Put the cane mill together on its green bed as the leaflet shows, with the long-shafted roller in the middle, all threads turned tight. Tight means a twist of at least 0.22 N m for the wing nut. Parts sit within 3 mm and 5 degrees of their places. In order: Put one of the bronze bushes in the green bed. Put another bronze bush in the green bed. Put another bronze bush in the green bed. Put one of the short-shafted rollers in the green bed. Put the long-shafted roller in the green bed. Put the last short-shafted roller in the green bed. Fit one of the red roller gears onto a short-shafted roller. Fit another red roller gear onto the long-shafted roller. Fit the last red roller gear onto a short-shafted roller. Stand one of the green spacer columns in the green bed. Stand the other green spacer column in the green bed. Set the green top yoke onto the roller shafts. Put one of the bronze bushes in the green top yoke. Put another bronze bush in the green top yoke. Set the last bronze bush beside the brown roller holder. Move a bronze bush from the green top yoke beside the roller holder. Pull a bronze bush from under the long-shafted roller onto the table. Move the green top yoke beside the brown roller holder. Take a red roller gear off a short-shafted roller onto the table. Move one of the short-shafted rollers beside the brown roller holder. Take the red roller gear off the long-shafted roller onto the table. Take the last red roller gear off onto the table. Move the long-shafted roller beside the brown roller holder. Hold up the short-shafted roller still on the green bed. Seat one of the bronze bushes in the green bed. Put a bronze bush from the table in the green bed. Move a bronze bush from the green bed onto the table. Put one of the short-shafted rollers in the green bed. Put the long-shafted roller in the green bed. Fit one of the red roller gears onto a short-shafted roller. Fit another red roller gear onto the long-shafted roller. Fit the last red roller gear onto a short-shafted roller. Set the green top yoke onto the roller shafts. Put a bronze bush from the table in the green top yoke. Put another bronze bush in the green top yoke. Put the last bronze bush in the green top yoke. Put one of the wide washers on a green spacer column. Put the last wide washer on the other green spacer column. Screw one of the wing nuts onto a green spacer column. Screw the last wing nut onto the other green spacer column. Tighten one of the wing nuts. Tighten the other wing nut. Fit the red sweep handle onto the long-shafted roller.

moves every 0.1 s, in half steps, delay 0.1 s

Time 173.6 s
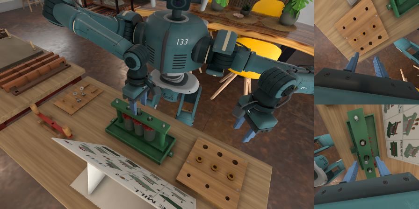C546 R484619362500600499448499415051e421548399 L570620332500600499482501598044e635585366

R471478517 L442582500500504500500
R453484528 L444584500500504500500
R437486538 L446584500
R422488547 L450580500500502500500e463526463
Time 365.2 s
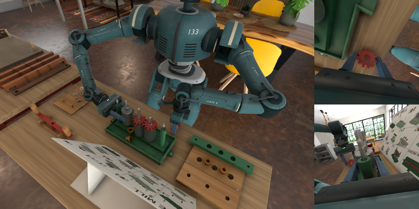C546 R472640370585500447447498415047e403603460 L526664373499600499539502592056e600604356

L516516493
L516518493
L518520493
L516518493
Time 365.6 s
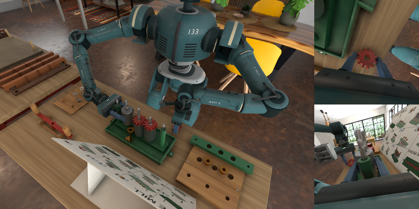C546 R472640370585500447447498415047e403603460 L527665373498600499540502592057e602604357

L510512496
L512512496
L514514495
hold
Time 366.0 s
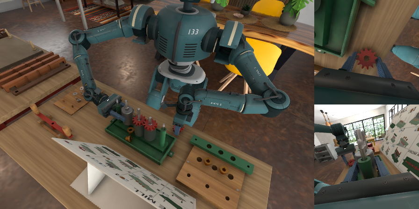C546 R472640370585500447447499415047e403603460 L529666372498600499540502592056e604604357

hold
hold
hold
L508512498
L508514498
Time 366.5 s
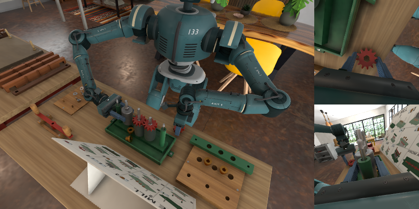C546 R472640370585500447447498415047e403603460 L529667372498600499539502592056e604604357

L508516498500500494500
L508516498
L508516500
L506516500498500496500
